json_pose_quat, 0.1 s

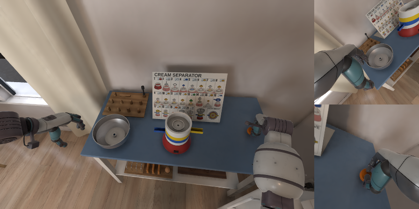R 542 -756 31, 1 -1 -100, 81 -58 2, 1, tips 24 43 133, 27 73 135, 9 55 81. L 521 169 221, 0 0 -100, -87 50 0, 76, tips 21 -9 153, 34 -106 154, 9 -106 154. Base. Camera 147 -222 810, 65 -1 -76, -8 -99 -6
{"right": {"position": [0.542, -0.756, 0.031], "rotation": [0.007, 0.889, 0.459, 0.004], "gripper": 0.001, "thumb": [0.024, 0.043, 0.133], "index": [0.027, 0.073, 0.135], "middle": [0.009, 0.055, 0.081]}, "left": {"position": [0.521, 0.169, 0.221], "rotation": [0.001, -0.502, 0.865, 0.000], "gripper": 0.076, "thumb": [0.021, -0.009, 0.153], "index": [0.034, -0.106, 0.154], "middle": [0.009, -0.106, 0.154]}, "base": [0.000, 0.000, 0.000]}

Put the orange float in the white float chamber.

{"right": {"position": [0.543, -0.729, 0.057], "rotation": [0.003, 0.876, 0.482, -0.001], "gripper": 0.000, "thumb": [0.024, 0.045, 0.131], "index": [0.027, 0.070, 0.134]}, "left": {"position": [0.520, 0.169, 0.220], "gripper": 0.077}}
